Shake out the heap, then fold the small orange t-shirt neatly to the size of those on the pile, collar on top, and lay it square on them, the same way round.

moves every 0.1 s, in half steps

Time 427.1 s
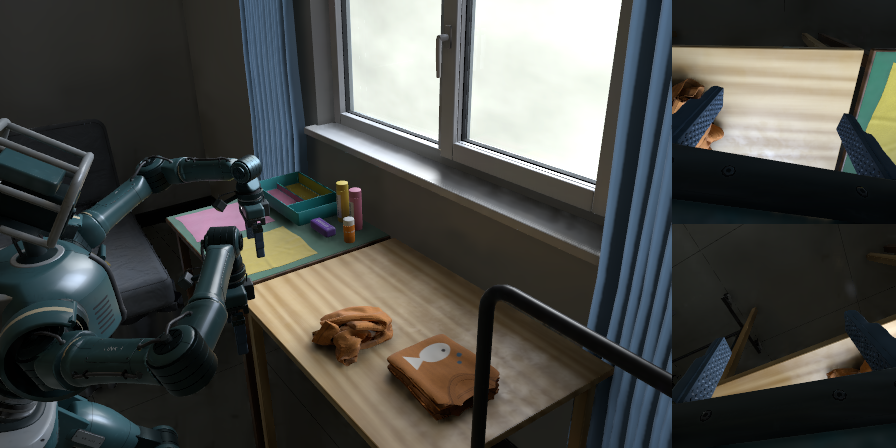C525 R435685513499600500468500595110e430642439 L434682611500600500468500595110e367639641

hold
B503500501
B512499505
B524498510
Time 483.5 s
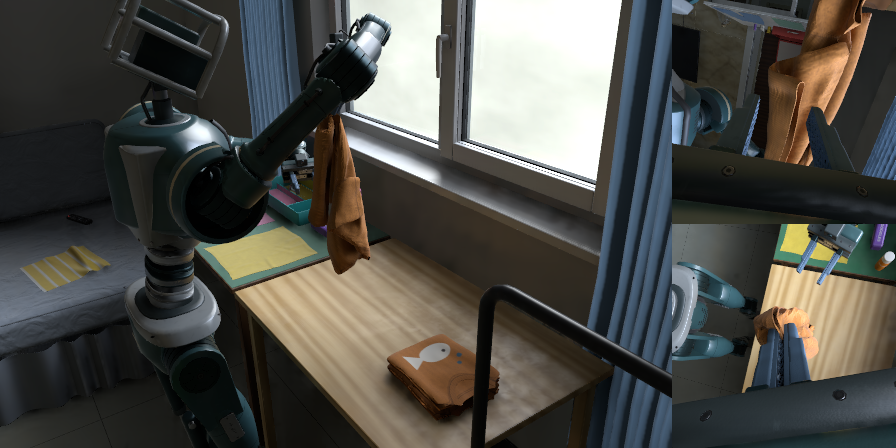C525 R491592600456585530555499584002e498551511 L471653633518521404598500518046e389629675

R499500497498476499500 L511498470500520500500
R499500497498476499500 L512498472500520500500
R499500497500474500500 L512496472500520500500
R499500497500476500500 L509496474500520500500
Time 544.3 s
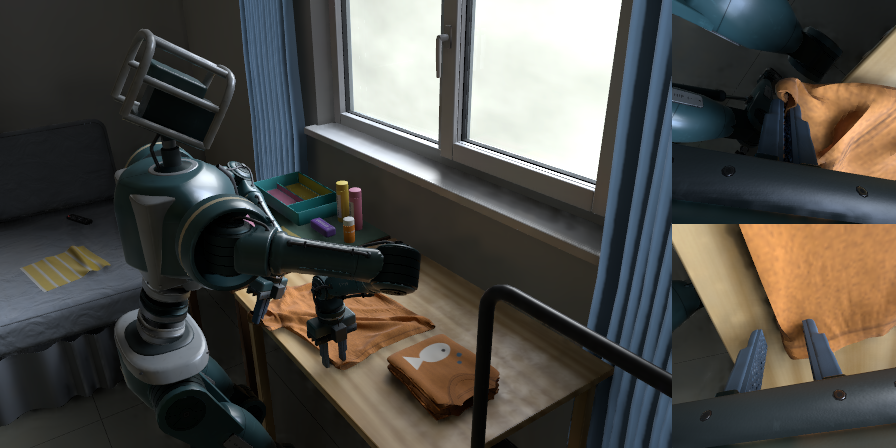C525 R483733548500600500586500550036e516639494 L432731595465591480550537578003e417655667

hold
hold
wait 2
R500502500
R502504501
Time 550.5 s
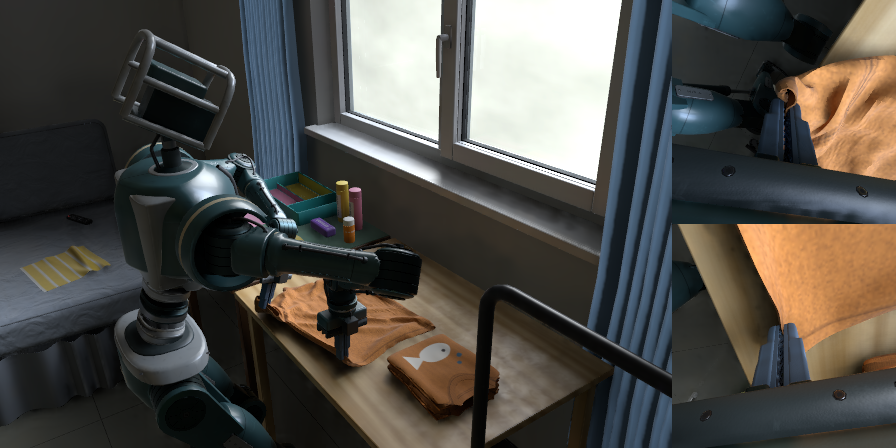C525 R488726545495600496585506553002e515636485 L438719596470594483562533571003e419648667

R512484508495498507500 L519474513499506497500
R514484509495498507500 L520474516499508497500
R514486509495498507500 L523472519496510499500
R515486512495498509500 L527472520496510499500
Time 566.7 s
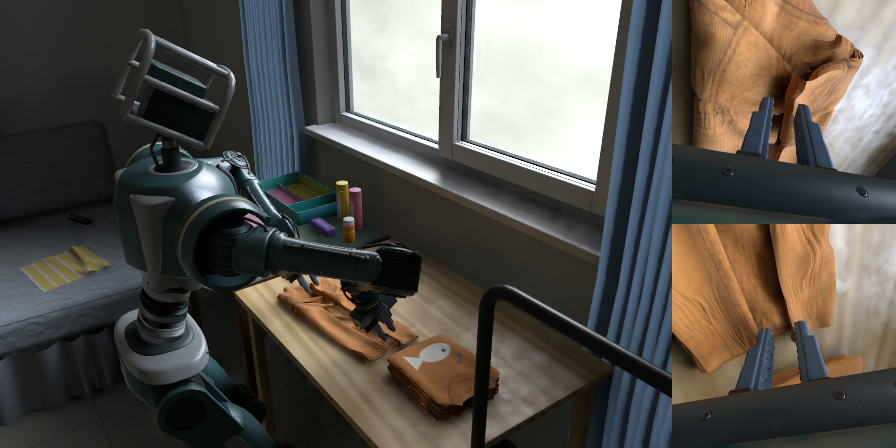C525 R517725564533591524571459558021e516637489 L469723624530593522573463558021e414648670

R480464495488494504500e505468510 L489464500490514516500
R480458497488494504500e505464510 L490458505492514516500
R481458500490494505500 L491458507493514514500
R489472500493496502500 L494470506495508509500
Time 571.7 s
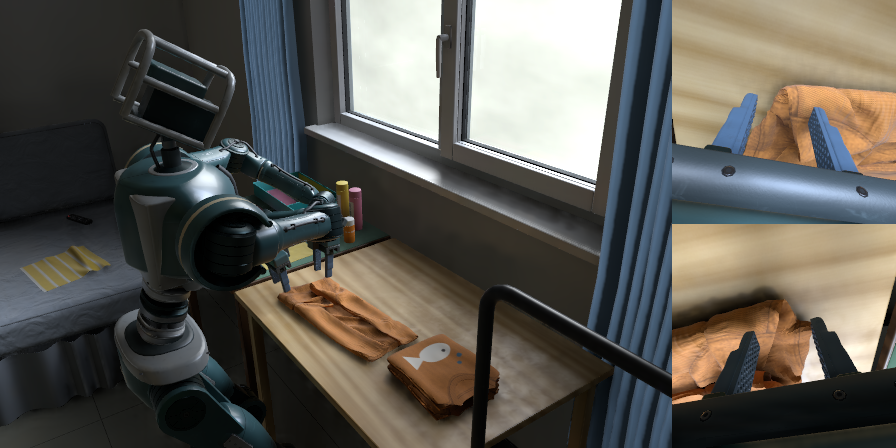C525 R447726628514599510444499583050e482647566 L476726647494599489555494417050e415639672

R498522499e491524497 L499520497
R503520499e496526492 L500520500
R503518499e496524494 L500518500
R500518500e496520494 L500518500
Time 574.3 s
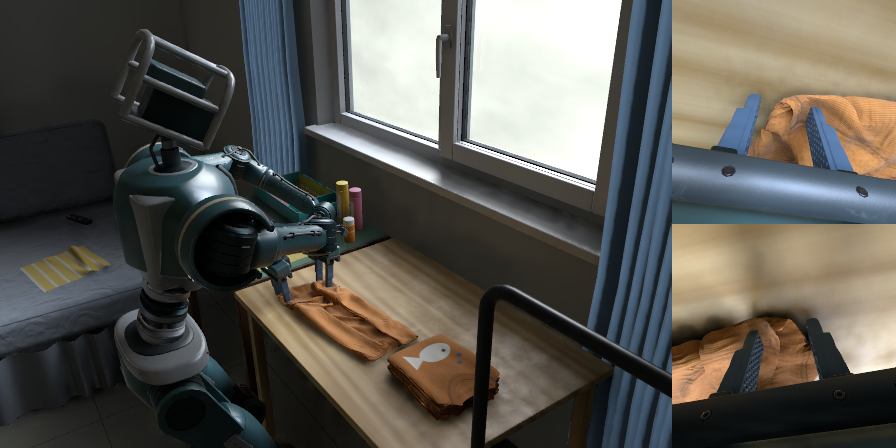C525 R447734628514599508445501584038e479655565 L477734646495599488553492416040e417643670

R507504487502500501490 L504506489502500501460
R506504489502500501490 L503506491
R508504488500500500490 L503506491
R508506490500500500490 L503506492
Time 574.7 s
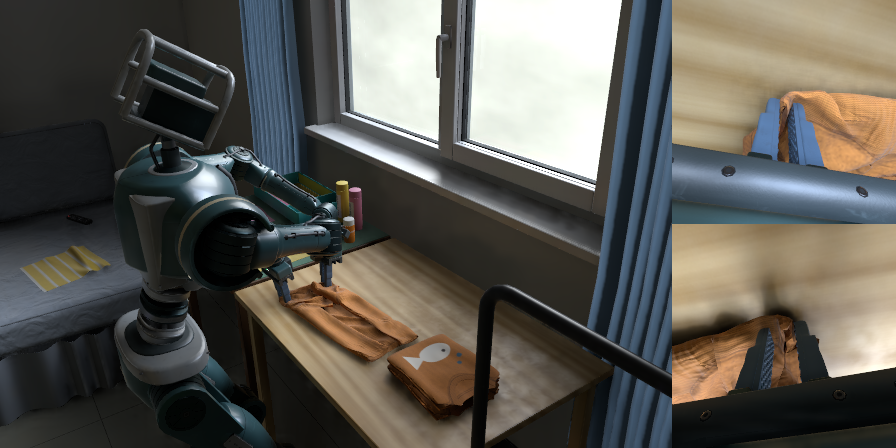C525 R449734625514599508445501583019e482654563 L479733643496599488553492416008e418644669

R504506495499500502490
R503504497499500502492
R503504499500500500495 L497506501
hold
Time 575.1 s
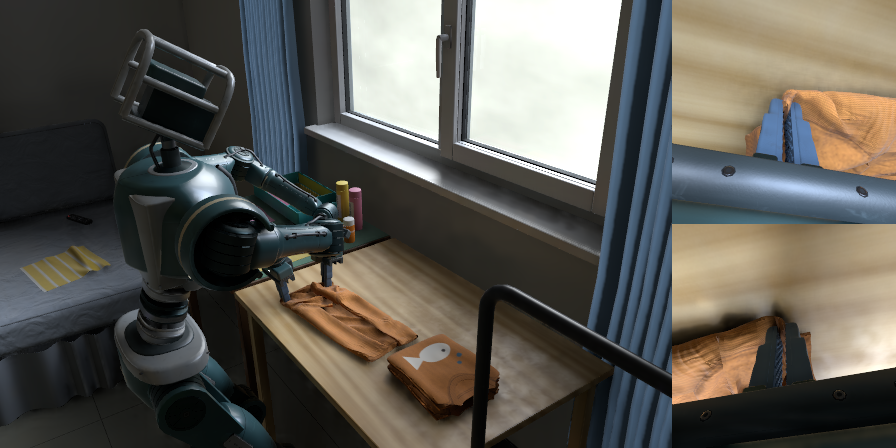C525 R449734624513599508444501583005e483654562 L479733643495599489553493416005e419644669

R502506501 L499506502
hold
hold
R502506501500500500490
R503504499
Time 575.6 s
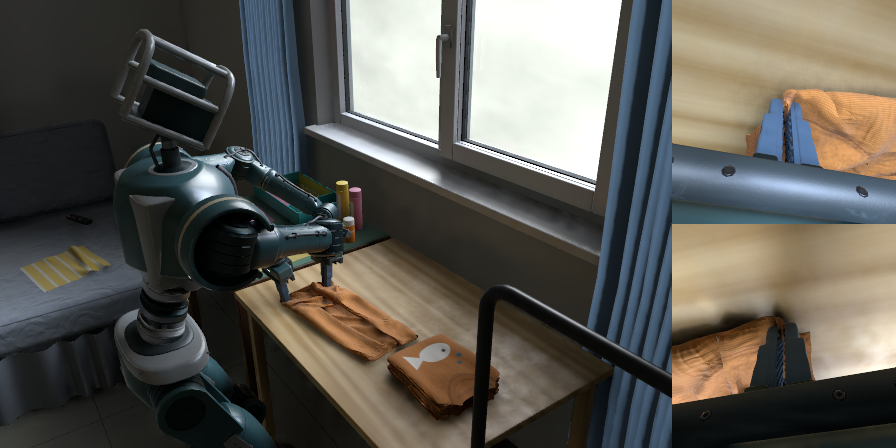C525 R449734624514599508444501583004e483654563 L479733643495599489553493416005e419644669

R504500499 L500500500501498503500
R505492498 L501494498
R506486496 L503488497
R506480494502500501500 L504484495502498501500
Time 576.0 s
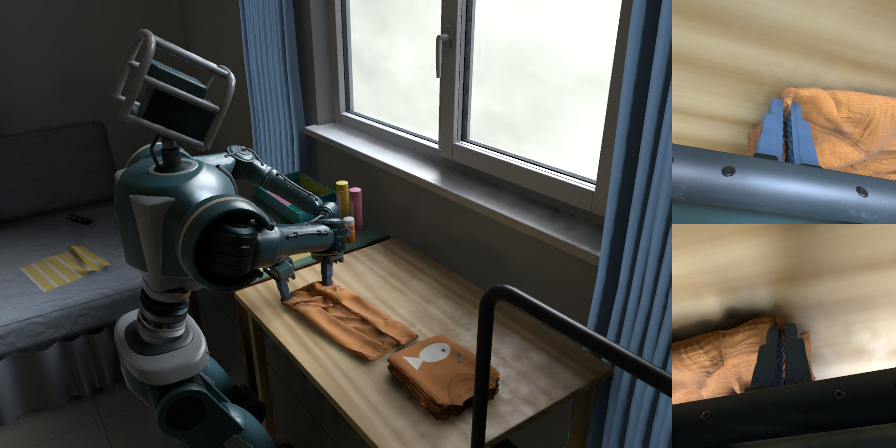C525 R450733624514599508444501583004e484653562 L479732643494599489554494416005e419643669

R505476491503498499500 L505478493
R505474491503498499500 L507476492503498503500
R508472488 L510472491505498504500
R511468487504498501500 L510468489506498502500
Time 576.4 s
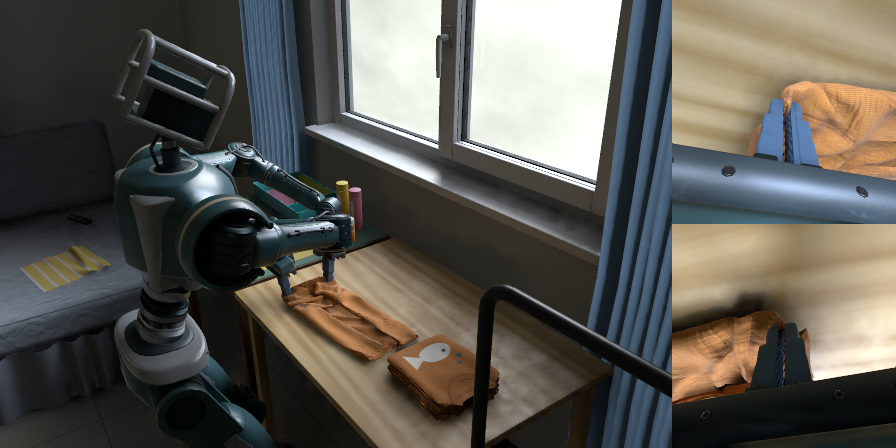C525 R451727622514598510444500583004e488650560 L480727641492599491556497417005e421640668

R514462484506498502500 L512462485508498503500
R516458480504498501500 L513460481508496503500
R517458476504498501500 L516460478508496503500
R517460476504498499500 L516462478508498503500e526474486
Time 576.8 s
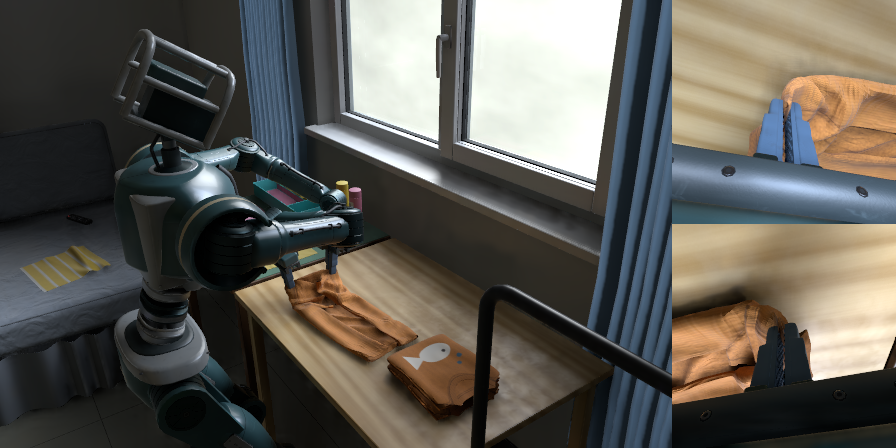C525 R454719618513598514442496582004e495645556 L483719637491600497558502418005e425636667

R519464477504498499500 L516466480508498503500
R519466477504498501500 L516468480506498502500
R517468476504498501500 L516470478504498501500
R519470477504498501500 L519470477504498501500
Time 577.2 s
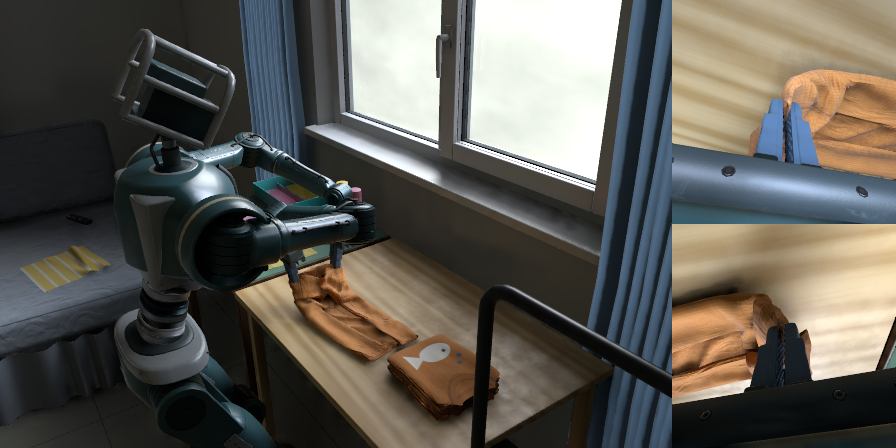C525 R458711613512598517441493581004e501640550 L487712633490599501558507419005e430632664

R519472475504498501500 L519472477506498502500
R519472475504496501500 L519472475506498502500
R520472473504496499500 L520474473506498502500
R519476475504498501500 L519476477504498501500
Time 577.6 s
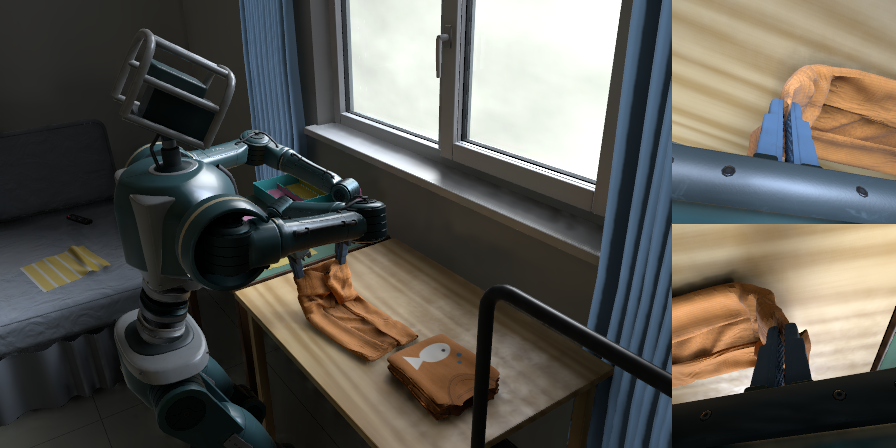C525 R462705607511597521439490579004e506636543 L491706628488599504559511420005e435629660

R514486484 L512486483503498499500
hold
hold
hold
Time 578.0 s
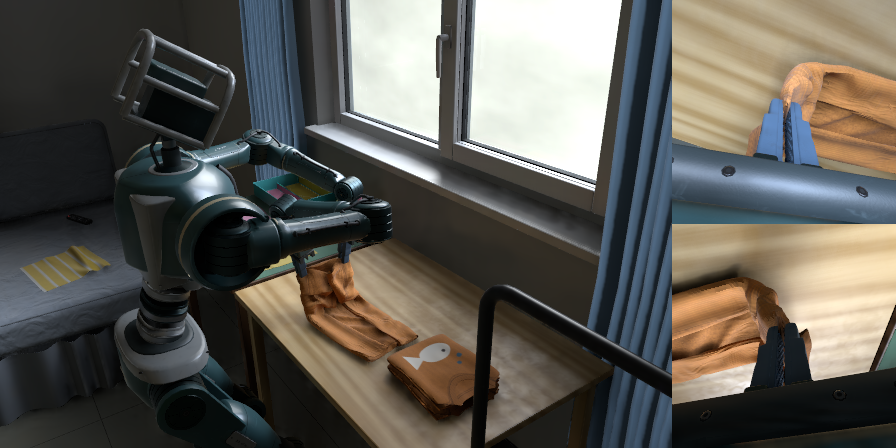C525 R464703605511597522439489579004e508635540 L492704625489599505560511421005e436629658

hold
hold
B500499500
B501494500
B501488500
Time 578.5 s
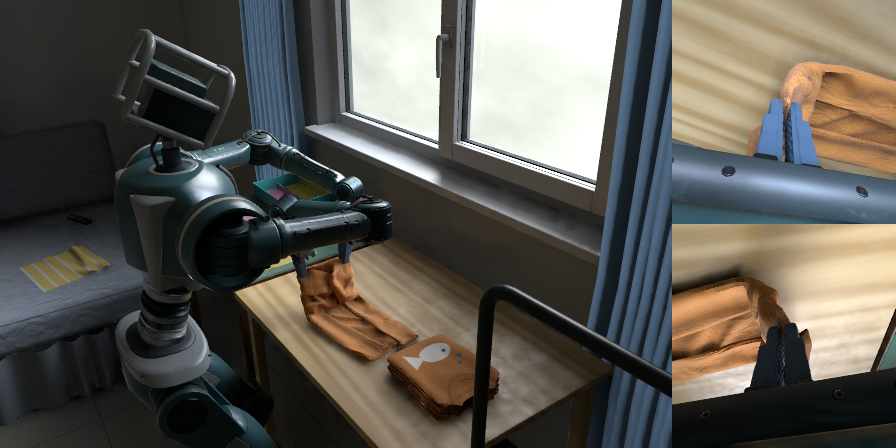C525 R465703605511597521439489579004e509635539 L493704625489599505560511421005e437629658

R501500498502500501500 B502482500
B502477500
B503472500
B504468500
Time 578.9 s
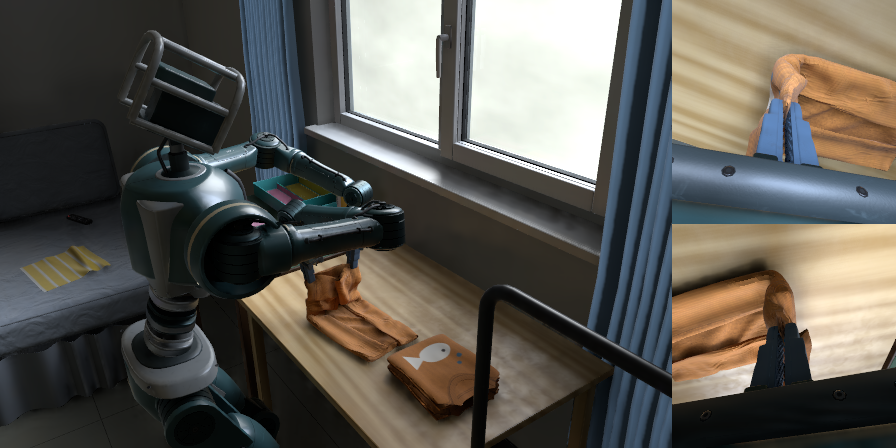C525 R471703596511597522439489579004e514635531 L499704616489599505560511421005e442629650

B504465500
B504463500
B504463500
B504464499
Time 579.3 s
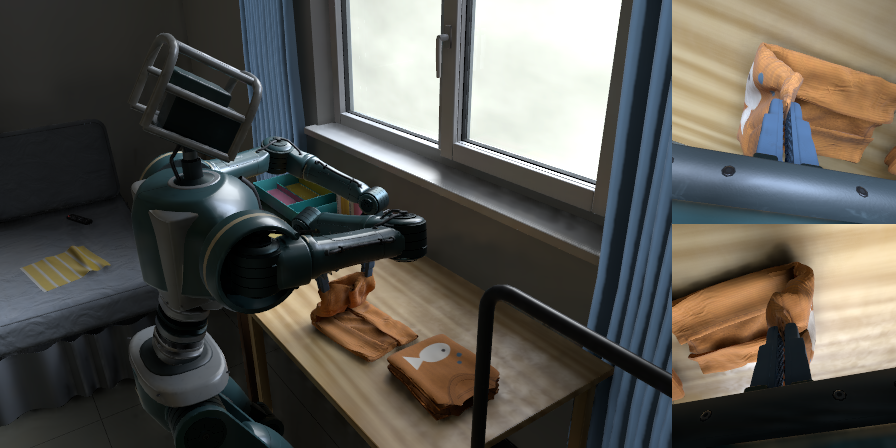C525 R480703583511597522439489579004e523635519 L508704603489599506560511421005e451629638

B503467499
B503470500
B503474500
B502478500
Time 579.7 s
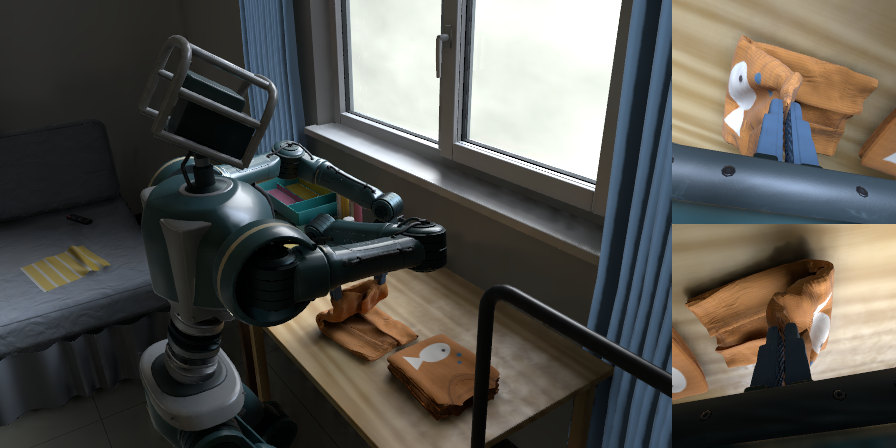C525 R487703573511597522440489579004e531635508 L516704593489599506560511421005e459629627

B501484500
B501490500
hold
hold
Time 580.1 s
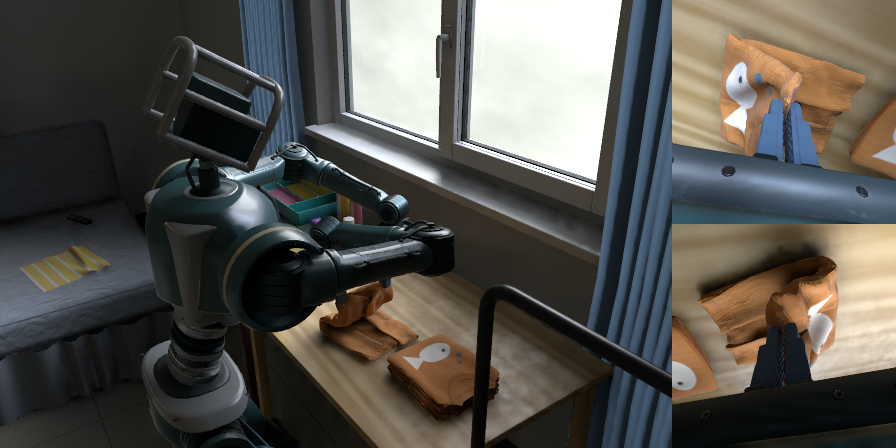C525 R490703570511597522440489579004e534635504 L518704590488599506560511421005e462629623

hold
hold
hold
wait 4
R508508490504500501500 L507508492504500501500
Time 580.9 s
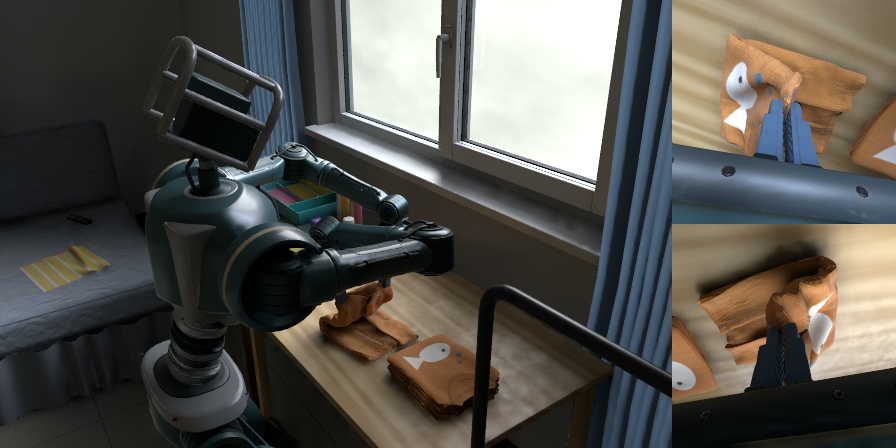C525 R489703571511597522440489579004e534635505 L518704591489599506560511421005e462629623

R517516481509498505500 L514516484509500503500
R521520476511498506500 L518520479513500505500
R521520478511498506500 L518520479512502502500
R517522481511498506500 L515520482512502502500
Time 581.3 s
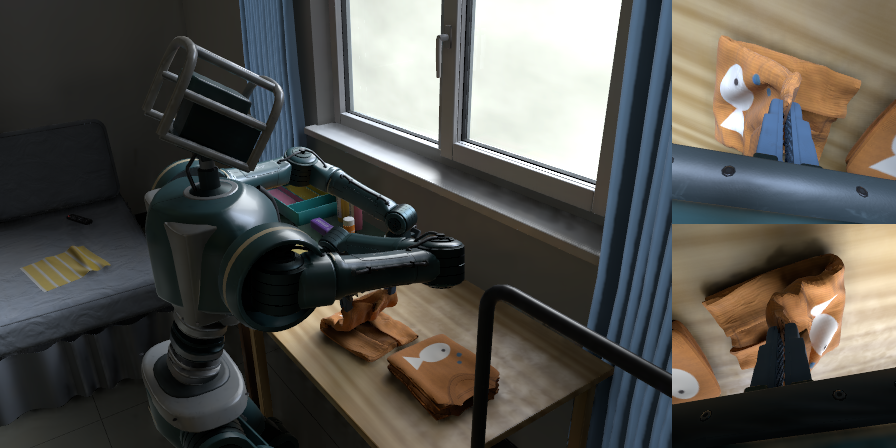C525 R493707566507596529439481577004e538638495 L521708587486598513559519422005e468631617

R518524479511498506500 L515522482511500504500
R518524479511498506500 L517524483511500504500
R517524481511498506500 L517524483511500504500
R515528482511498506500 L515526482512502502500
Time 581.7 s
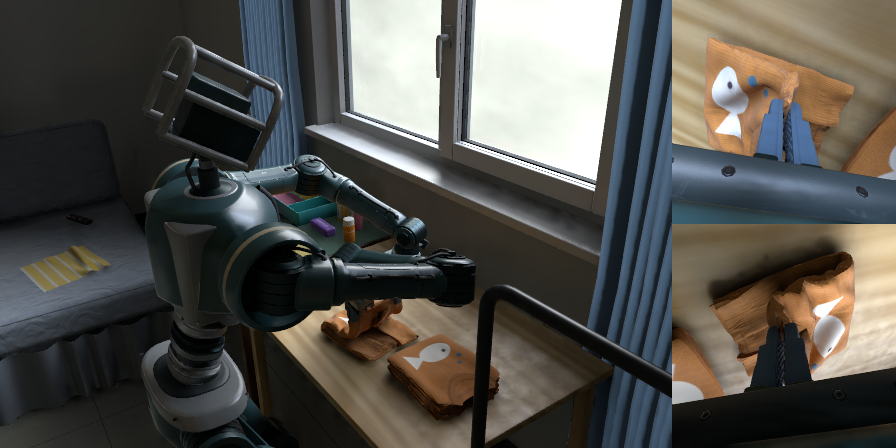C525 R497712562502593536439473575004e540642485 L525713583483596521558527423005e474634608

R515530482511498506500 L515528482514502503500
R515532482511498506500 L515528482514500503500
R517532483513500507500 L514530484511500504500
R514530486513500507500 L511528487511500504500
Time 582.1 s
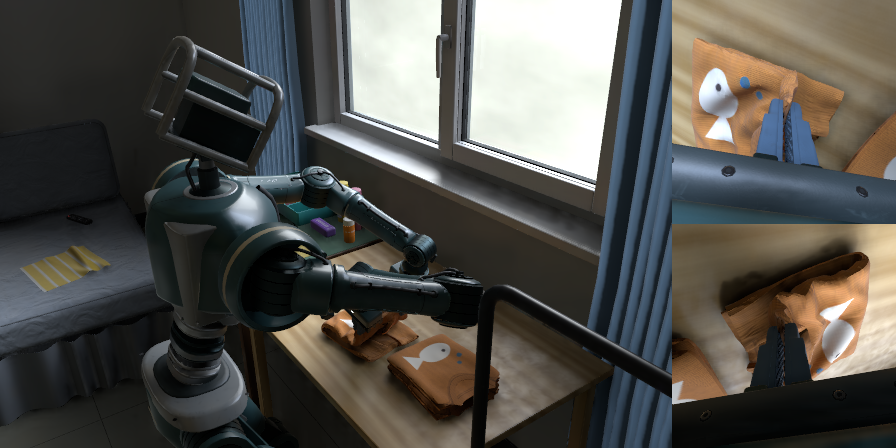C525 R500719558498590543440464572004e541646475 L528719580481593530557535426005e479639598

R510528489511498506500 L510526489512500502500
R510524491509498503500 L508524490510502501500
R508522490508500503500 L507522492508502503500
R507520492506500502500 L505520493507500505500
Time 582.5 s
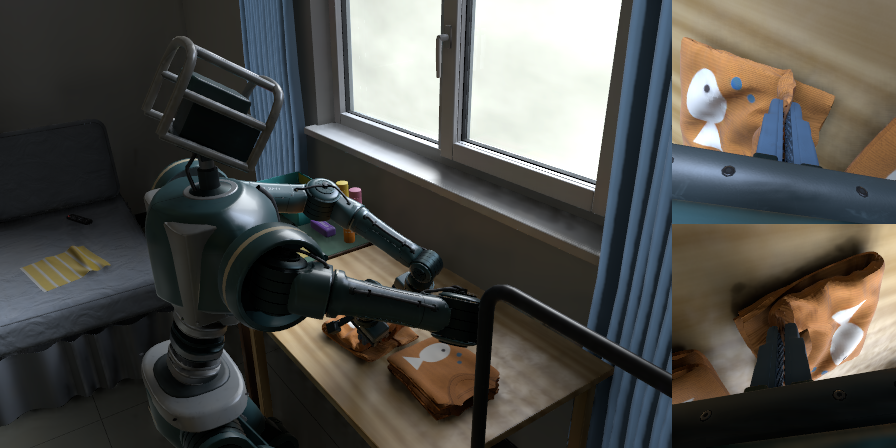C525 R502724556495587549441457568004e540650468 L529724578479591537556542428005e481643590

R505518493505500504500 L504518495505500504500
R504516495505500504500 L504516495506500502500
R504514495505500504500 L503512497506500502500
R503508499 L501508496
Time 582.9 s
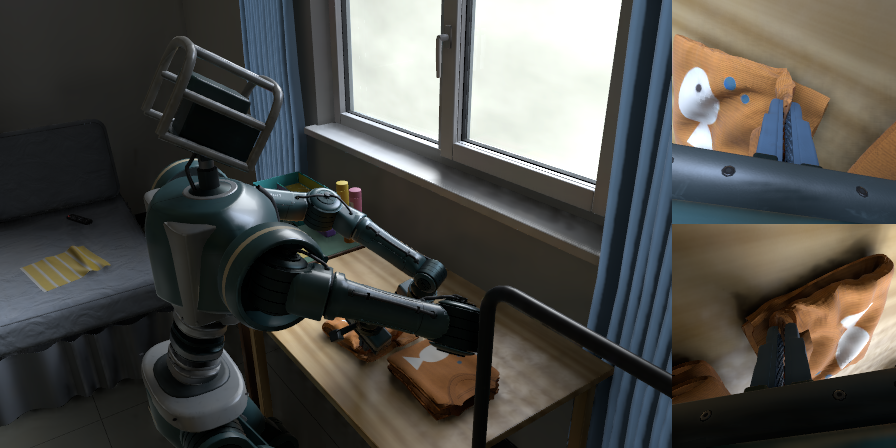C525 R502727555493585552441454567004e539652465 L530727577477589540555546430005e481647584

hold
R500500500
hold
hold
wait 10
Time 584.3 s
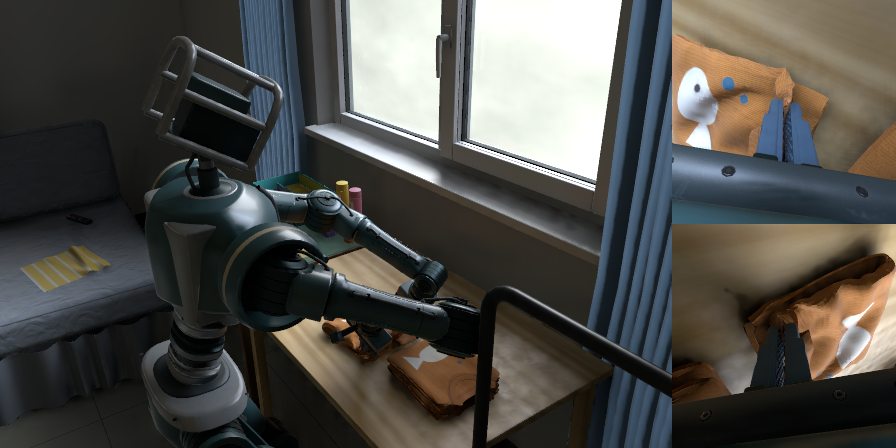C525 R503727555492585553442453567004e539652465 L530727577477588540555546430005e482647583

hold
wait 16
Re504492501
Re511470517
R499500502502498501500e515450537
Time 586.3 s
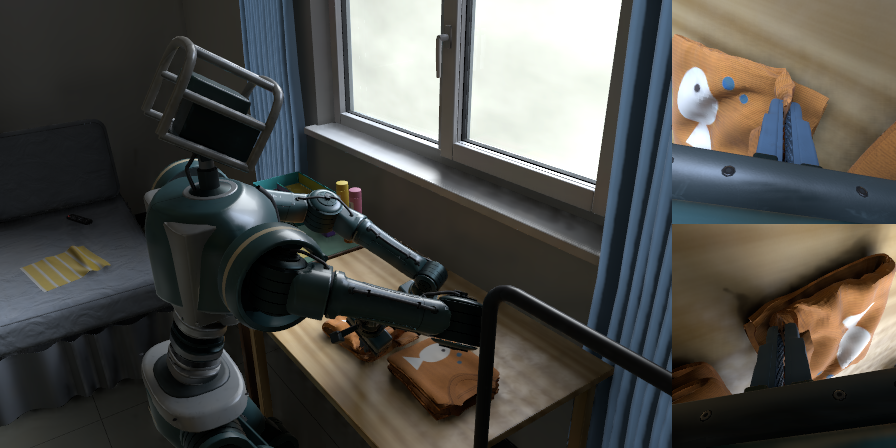C525 R503727555492585553442453566004e540650466 L530727577477588540555546430005e481647583

Re515438548
Re512436551
Re507436553
Re501446551
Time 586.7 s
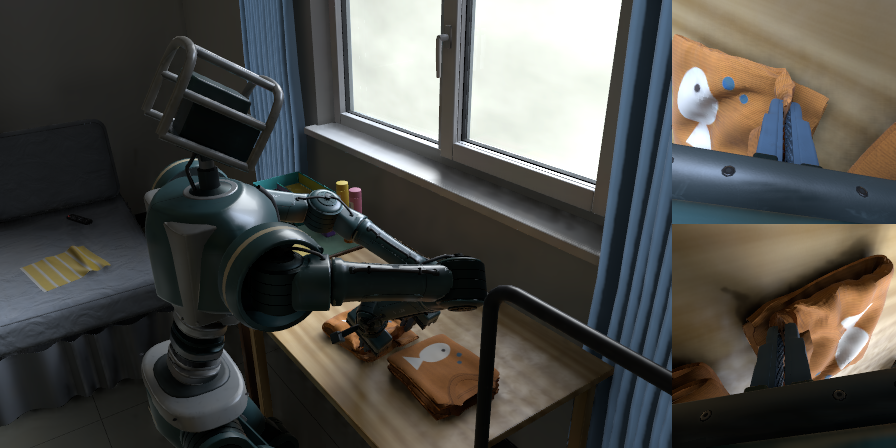C525 R503728555492584553441453566004e542637476 L530727577477588540555546430005e482647583

Re497450550
R500500500e494450553
Re491454550 Le504494495
Re492468535
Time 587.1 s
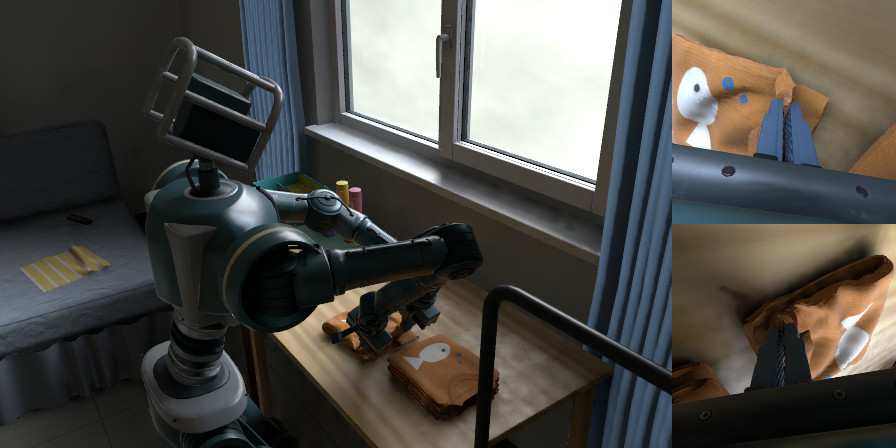C525 R503727555492584553441453566004e541627487 L530727577477588540555546430005e482647583

hold
hold
hold
hold
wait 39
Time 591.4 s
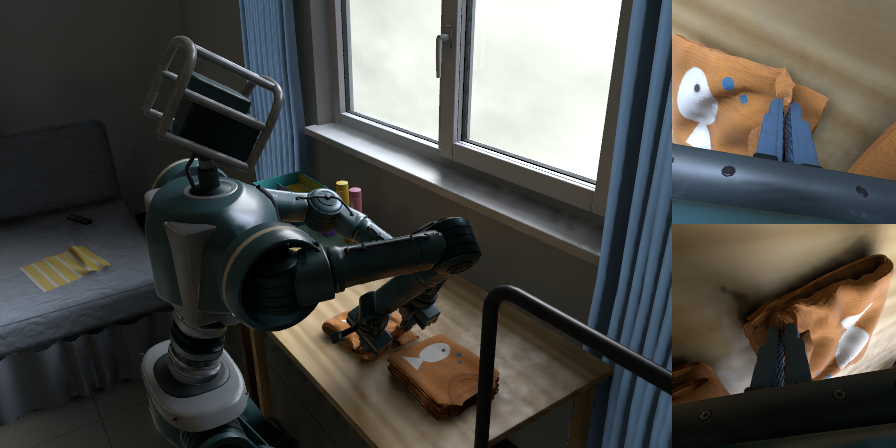C525 R503728555492584553441453566004e541625489 L530727577477588540555546430005e482646583

R499500497498500499500 L498500499
R496500494497502497500e499502502 L496502499501500503500
R494502494495502496500e499504504 L494502498
Re499504502 L494502498
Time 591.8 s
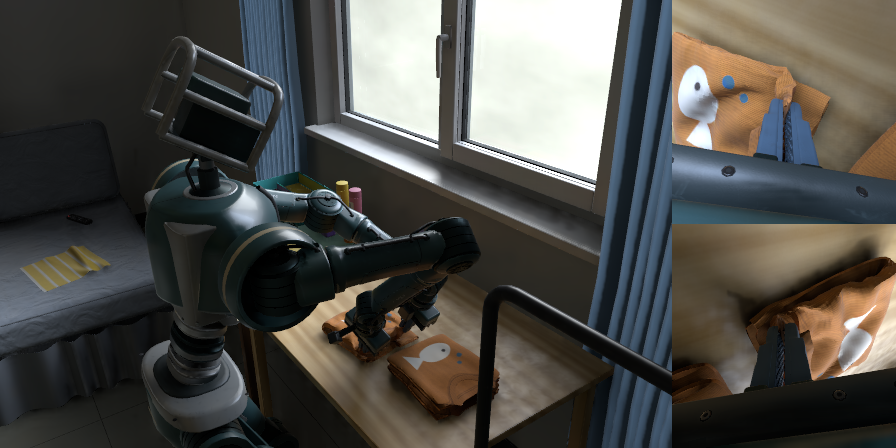C525 R502728554494586551441456568004e540625489 L529728576476588541554547430005e482647583

R496500499498500499500 L496500501
hold
hold
hold
hold
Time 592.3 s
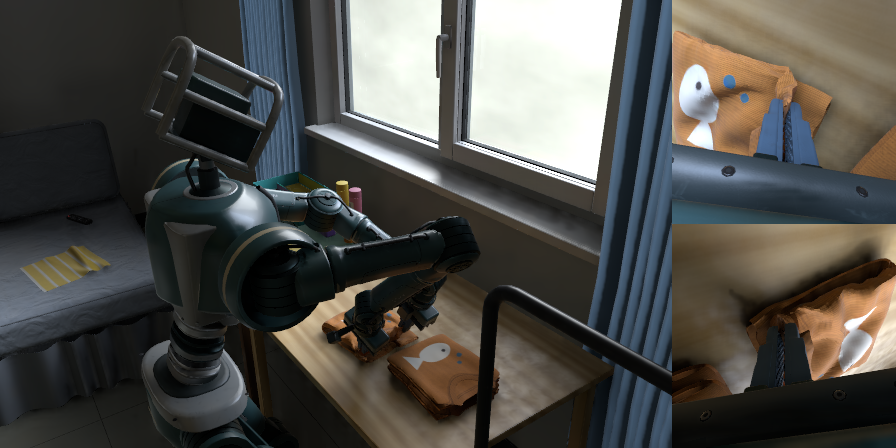C525 R501728554494586550441456568004e540625490 L529728576476588541554547430005e482646583

R503500499498498499522e502500494 L501500498498498499521
Re503502492 L501500496499498497500
R503500499498500499500 L503498497499500497500
R503500497498500499500e502500494 L503498497497500497500
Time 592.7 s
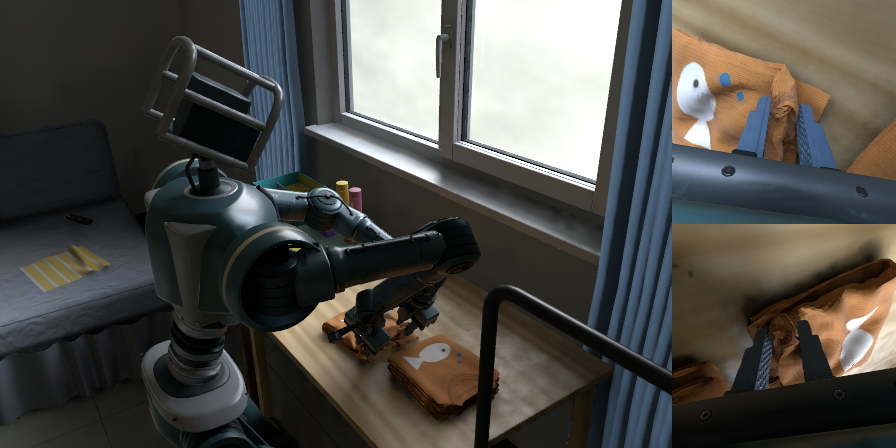C525 R502728554494587549440457568026e540625489 L529728576477589540555546430026e482646584

R505500493492500497500e499494502 L504500495493500495500
R508498490489502496500e496484511 L508500490489500494500
R511498487487502493500e494478517 L511498487487500493500
R514498484487500493500e495472513 L512496483487500493500
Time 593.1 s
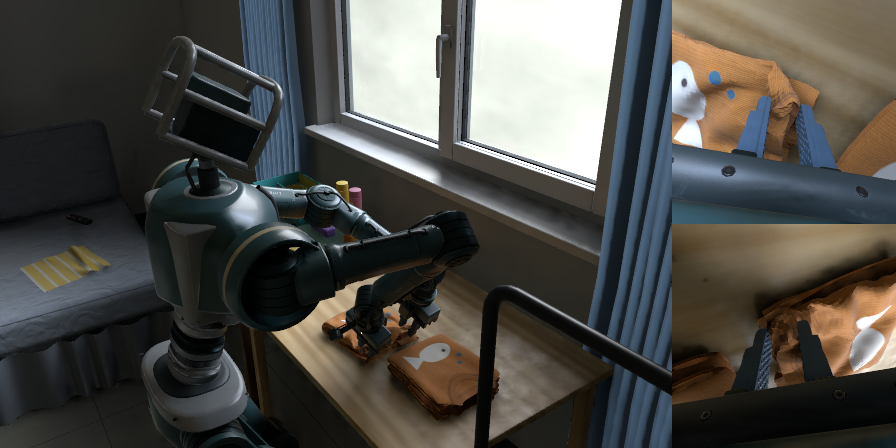C525 R504727551498591542440465572026e540623490 L531727574481592533557538427026e481645586

R512498483487500495500e492478516 L513496481487500493500
R510496484487502495500e492476516 L512496483487500493500
R509490486486502493500e491470518 L511492487487500493500
R509486486484502490500e487468525 L509488486487500493500
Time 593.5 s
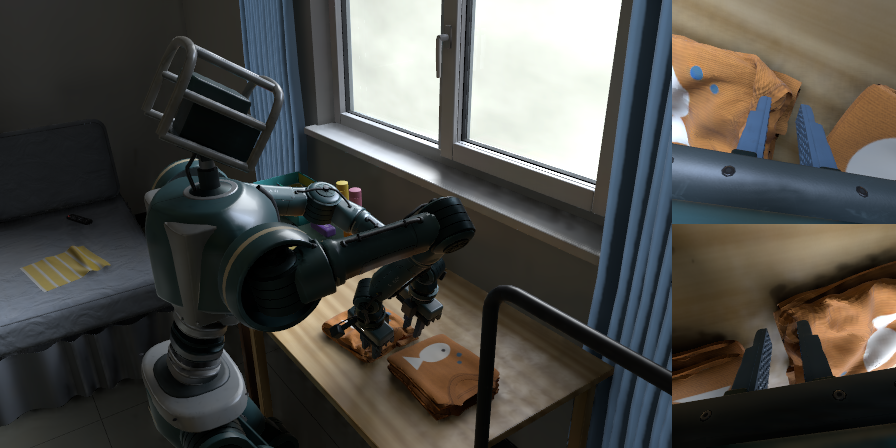C525 R506726548502594533439475575026e538617494 L533726570485596524559528424026e481644589

R510482491482502490500e484466528 L508482488488500492500
R507478492484502492500e483466524 L507476492488500492500
R503470497486502493500e486470514 L504470495487500493500
R498464499489500494500e493476502 L503466499489500494500
